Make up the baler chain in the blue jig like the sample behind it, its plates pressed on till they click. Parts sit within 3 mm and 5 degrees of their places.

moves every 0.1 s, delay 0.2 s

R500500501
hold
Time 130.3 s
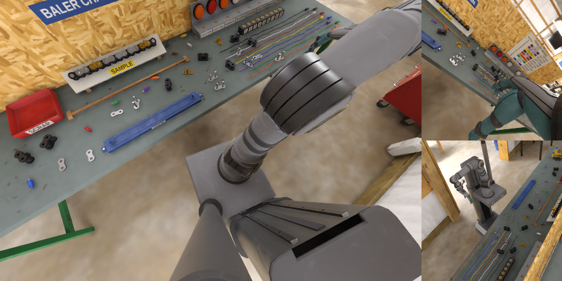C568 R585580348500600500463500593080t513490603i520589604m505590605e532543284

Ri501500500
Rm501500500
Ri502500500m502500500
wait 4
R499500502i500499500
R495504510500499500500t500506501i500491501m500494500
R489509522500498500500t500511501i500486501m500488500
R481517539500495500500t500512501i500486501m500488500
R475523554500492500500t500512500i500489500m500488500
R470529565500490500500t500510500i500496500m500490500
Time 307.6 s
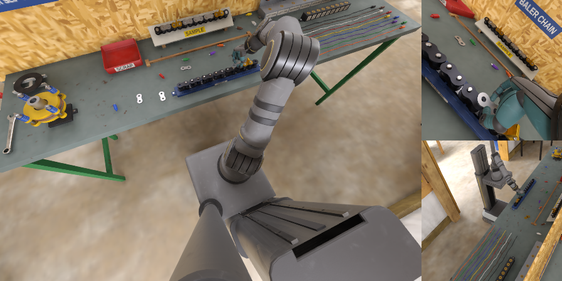C569 R534629402495599489455507589008t516524592i515551592m505538553e540551314

R499499500
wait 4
R500501500500500501500
R500503500
R500505500
R500505501500500501500
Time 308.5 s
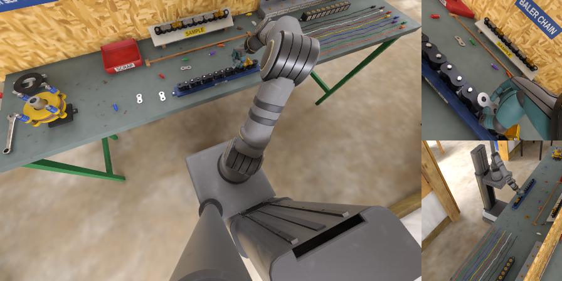C569 R534629402495599489455507589008t516524592i515551592m505538553e540551314

R500506500t499510495
R500506500
hold
hold
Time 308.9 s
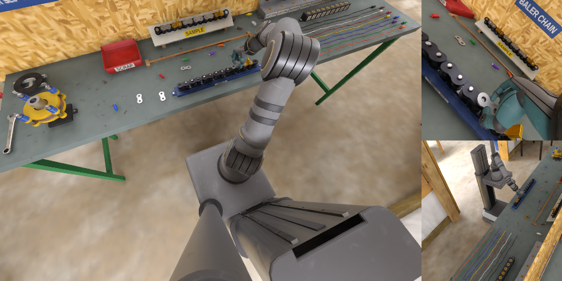C569 R534630402493599489455507589008t516524592i515551592m505538553e540552315

hold
hold
R500503501t501516492i503486492m500500501
R500506501t502524485i505480485
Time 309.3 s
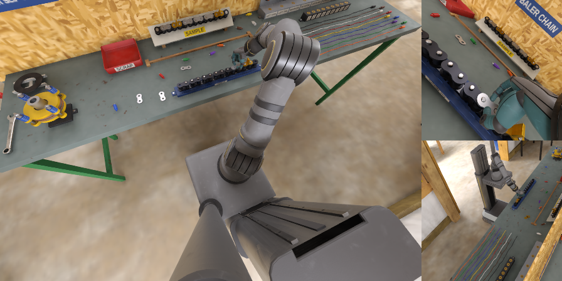C569 R534631402493599489455507589008t515524591i515551592m505538553e541552315

R500509501t503527482i506477482
R500511500
R500512500m500500499
hold
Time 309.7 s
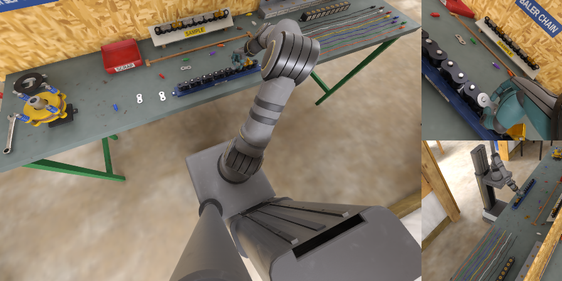C569 R534632403493599489455506589008t515524591i515551592m505538553e541552316

hold
hold
R499513501
R499514500
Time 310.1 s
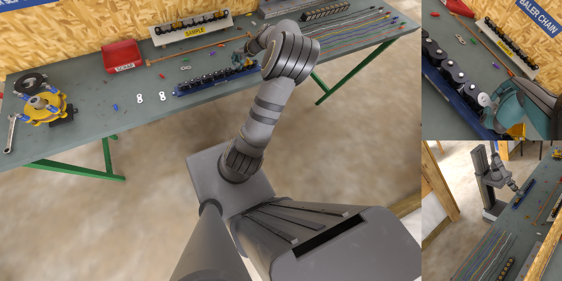C569 R534632403493599490455506589008t516524591i515552592m505538553e541552316

hold
hold
hold
R499507501t501521488i504481488
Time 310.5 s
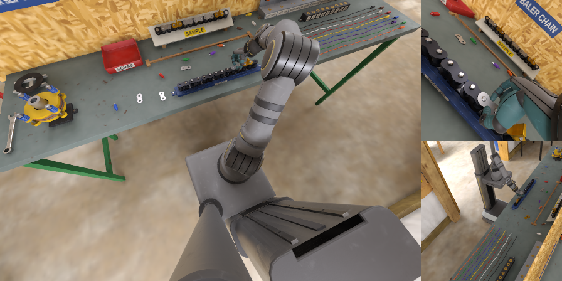C569 R531634401493599490455506589008t516524591i515552591m505538552e537554314

R499501501t500508497i501493497
R499499501t500499500i500500501
R499497500t500498500i500501500
R500488500t500497500i500502500
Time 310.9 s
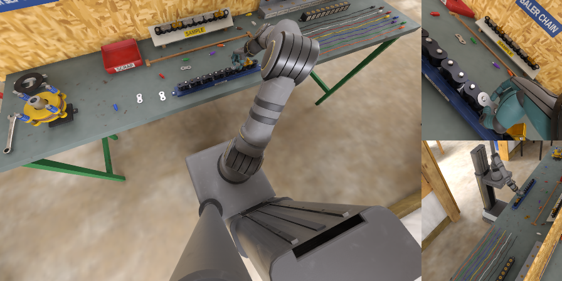C569 R534632403493599489455507589008t516524591i515551591m505538552e541552316

R498478499500499500500t500497500i500503500
R487470495501495500500t499496500i499507500m500499503
R472468489502489501500t498498500m500499506
R452475482503482501500m500499507
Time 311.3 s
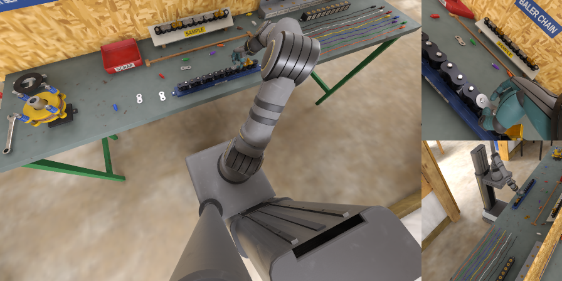C569 R534629402493599489455507589012t516521591i515553592m505538552e540551314

R437484476503477501500m500500506
R427492472503472501500m500500504
R424497470503469501500
R423499470504466501500
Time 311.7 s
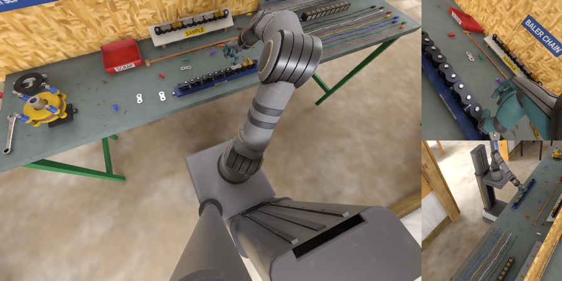C569 R522621398494599491441504581016t514519591i514559592m505536559e537547309

R422500470504465502500m500500501
R422500470504464502500t500500499
R422500469503463501500
R423500469503463500500
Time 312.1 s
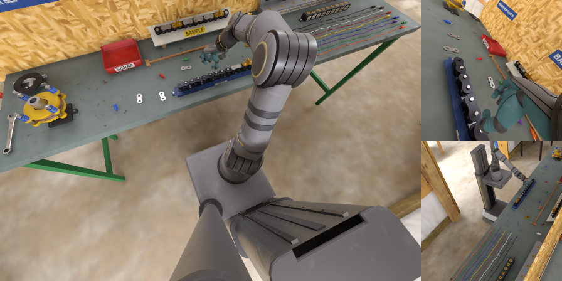C569 R497620389496600493416501555016t514519591i514559592m505536562e532546308

R422500470503463500500
R422501470503465500500
R423503470503466500500
R429513472503470500500
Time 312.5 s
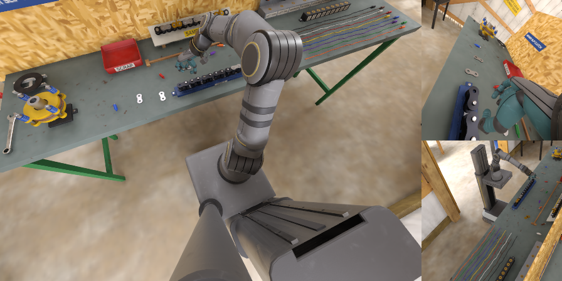C569 R472620379498600496401499517016t514519590i514559592m505536562e528548312

R437523475502473500500
R454533482502479500500
R470537488501484500500
R485533494501489500500
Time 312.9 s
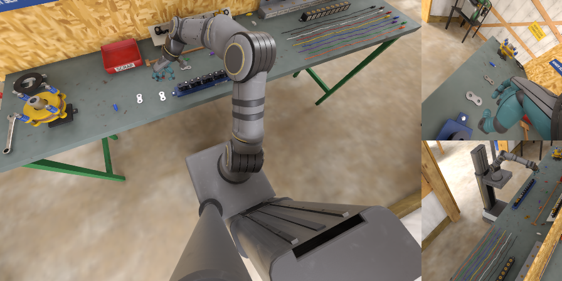C569 R446625370500600499402500478016t514519590i514559592m505537562e518556323

R494525497
R499514500
hold
R501502500
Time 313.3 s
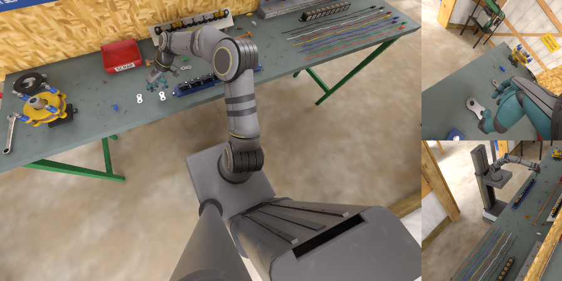C569 R441634367501600500406500467016t514519590i514559592m505537562e516561326

hold
hold
hold
hold
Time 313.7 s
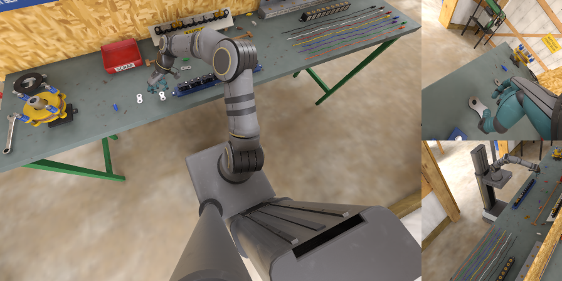C569 R441636367500600500406500466016t514519590i514559592m505537562e515561327

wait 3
R502505499500499501500
R503511497
R503517497
R502520497
R501517499
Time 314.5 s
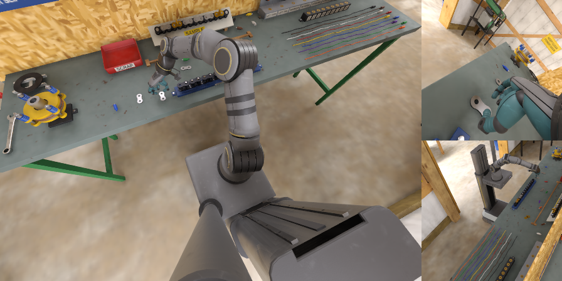C569 R441638367500600500406500466016t514519590i514559592m505537562e516562327

R501513500
R500508500
hold
R500501500
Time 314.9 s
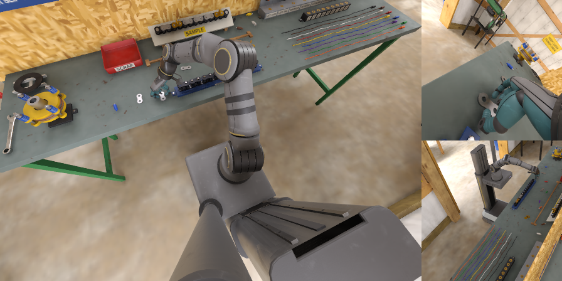C569 R441643366500600500406500465016t514519590i514559592m505537562e516563329

hold
hold
Rt500505500i500495500
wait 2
Ri500495500
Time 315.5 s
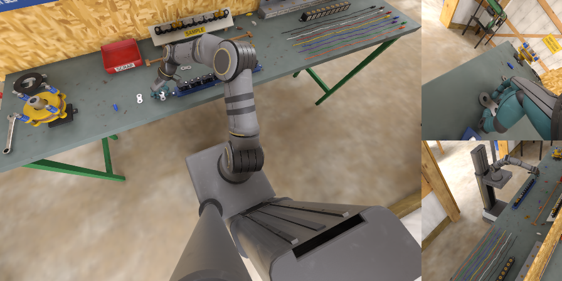C569 R441644366500600500406500465013t514521590i514557591m505537562e516564329

Rt500502500
Rt500501500i500498500
Rt500500499i500499499
Rt500501499i500497499m500500498
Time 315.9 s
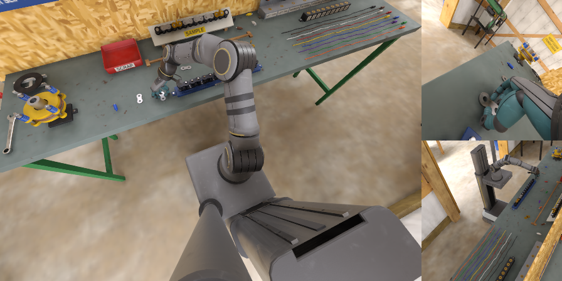C569 R441644366500600500406500465008t514524590i515553592m505536562e516564329

R501494500t501503499i501496499m500500497
R501483500500501500500
R504465502500506500500t501504499i501496498m500500497
R511447505500514501500t500505498i500495498
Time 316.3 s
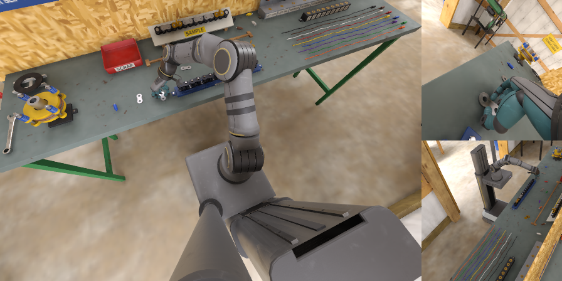C569 R441643366500600500406500465008t514524590i515552592m505537560e516564329

R525440510499523501500t500506498i500494498m500500497
R543446516499530502500
R559461522498535502500t500507497i501493497m500500498
R568478527498538502500t501508497i502492496m500500498
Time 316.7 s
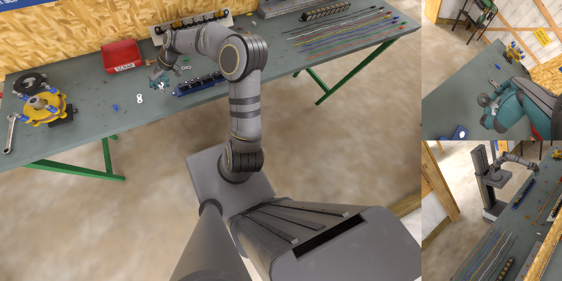C569 R446627368499600500402499481007t514524591i515552592m505537557e519556322

R572490529498540501500t501509496i502491495
R572497529497541501500
R572500528497541501500m500501498
R571500528497540501500
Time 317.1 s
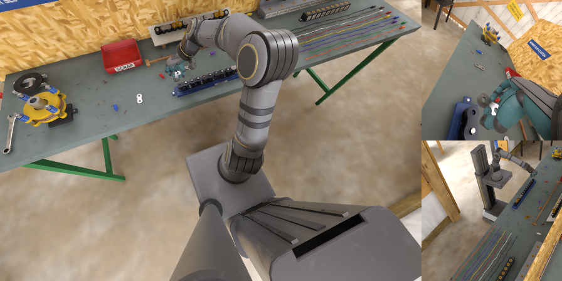C569 R466620376496600499403497523007t515524591i515552592m505537555e526547310

R573500529497540501500
R574500529497540501500
R575501530497539501500
R574504529497536500500
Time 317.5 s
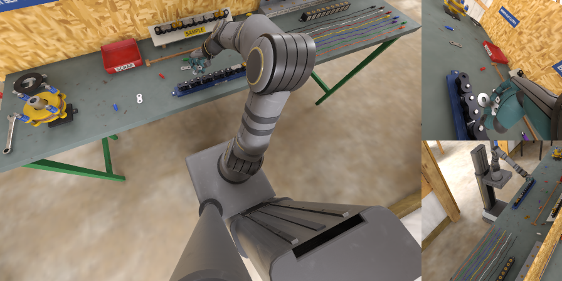C569 R489620385494600497423497563008t515524591i515552592m505538553e529543302

R567509526497531500500
R555517521498524500500
R538521515498517500500
R521521509499510500500
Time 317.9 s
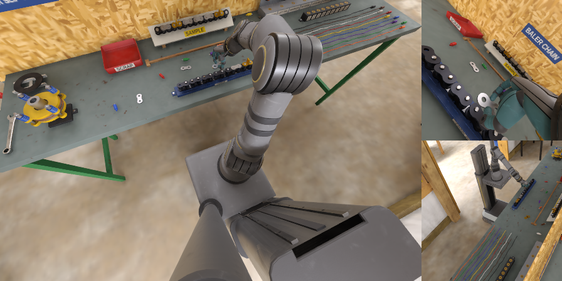C569 R514622394491600497455499589008t515524591i515552592m505538553e532544303

R508517504
R502510501
hold
hold
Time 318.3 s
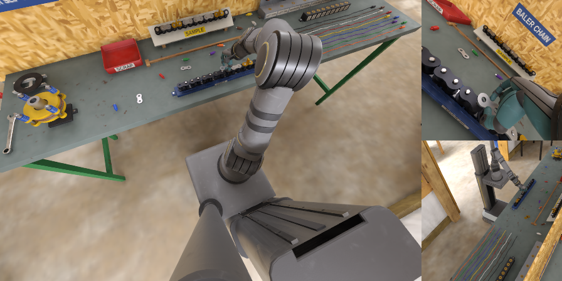C569 R519628396491600496463500593008t515524591i515552592m505538553e534545305

R500500500500500499500
hold
hold
hold
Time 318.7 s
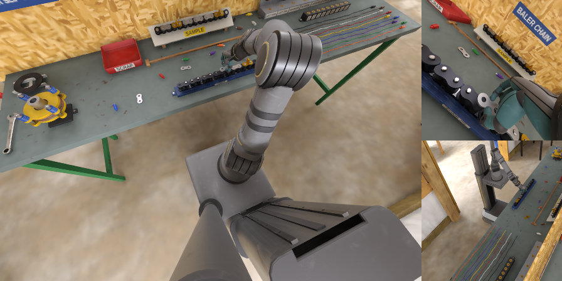C569 R520629396491600496463500593008t515524591i515552592m505538553e534545306

R500501501499501500500
R499503501498501500500
R499505501
R500505501499501500500
R500506501
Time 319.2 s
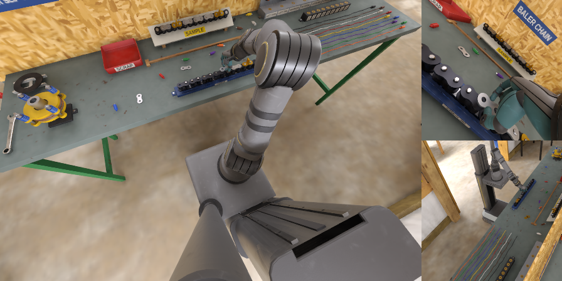C569 R519629396492600496464501593008t515524591i515552592m505538553e534545306

R500506500
R500505500
hold
hold
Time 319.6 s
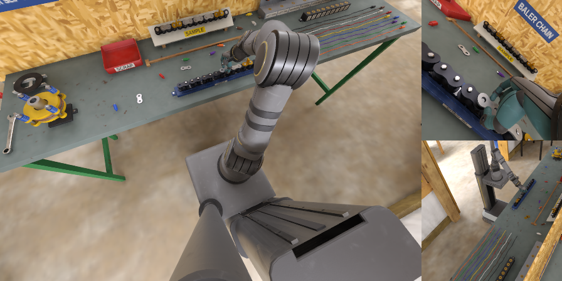C569 R519631397492600495465502594008t515524591i515552592m505538553e534546307

hold
hold
R500502500t502516492i502486492m500500501
R500505500t503523486i504479485
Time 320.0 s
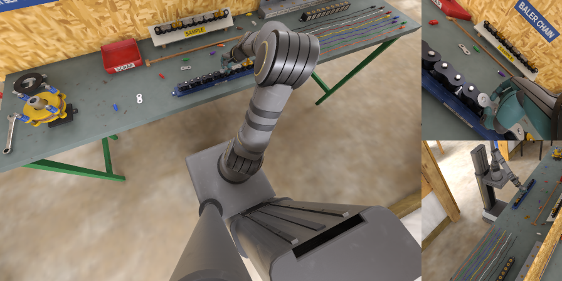C569 R519632396492600495465502594008t515524591i515552592m505538553e534546307

R500507500t504526483i504477482
R499509500m500500499
R500512501i504476482
R501514501
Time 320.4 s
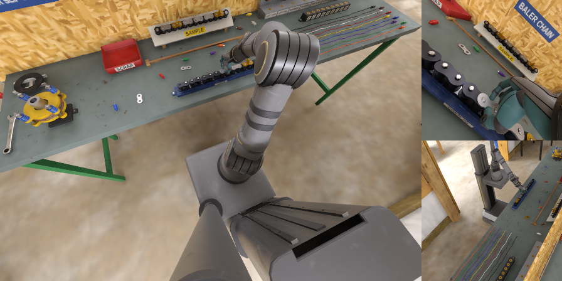C569 R519632397492600495465501594008t514524591i516552592m505538554e534546308

R501514501t504526483
hold
hold
R501507501t503520489i504480488
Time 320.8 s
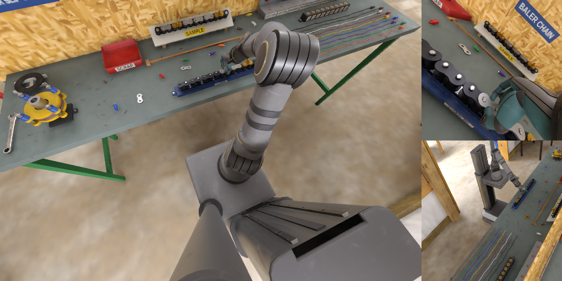C569 R516634395492600496465501593008t514525590i515552592m505538553e531548307

R501501501t501507497i501492497
R501499501t500499500i500500501
R501497501499500500500t500498500i500501500
R501489501t500497500i500502500
R498478500500499500500i500503500
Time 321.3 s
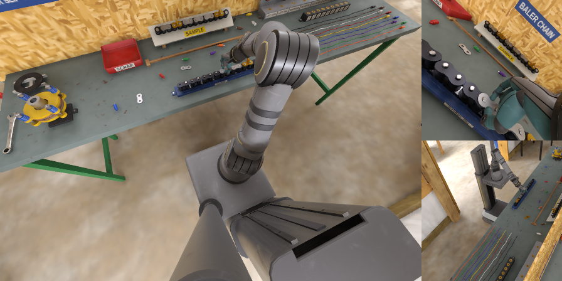C569 R519632397492600495465502593008t514524591i515552592m505538553e534546308

R487470496501495500500t499496500i499507500m500499503
R472468491501491500500t500498500m500500505
R453475485502484500500m500500506
R437484481502480500500m500500505
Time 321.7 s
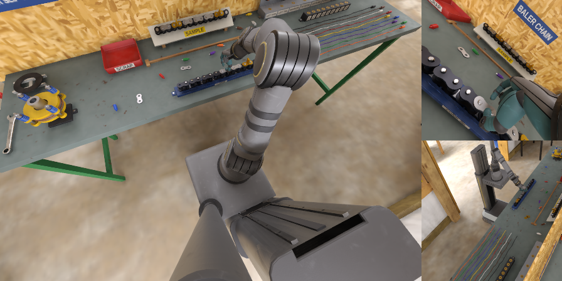C569 R519627396492600495463502593013t514521591i515556592m505537553e533545305

R427492477502475500500m500500504
R422497476502472500500m500500503
R421499475503470500500m500500502
R421500475503468500500
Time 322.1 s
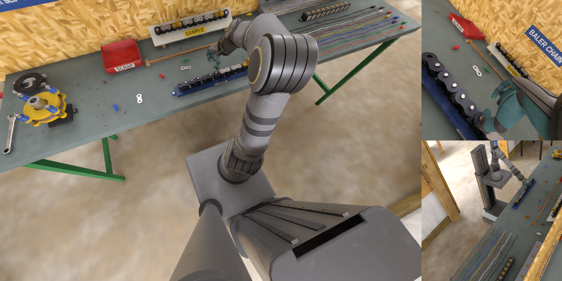C569 R501620391493600496446500584016t514520591i514560592m505537560e529543301

R422500475503467500500
R422500476503466500500
R421499476503466500500
R421499476502466500500
